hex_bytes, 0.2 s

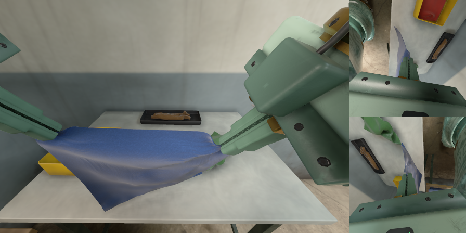R 76 113 114, -28 89 37, 0 38 -92, 2. L -175 97 125, 21 91 37, -1 -37 93, 2. Base. Head 0 32. Camera 1242, 0 52 85, 100 0 0

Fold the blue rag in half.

800800800800800800FAC800800800800800800FFF800800800800800
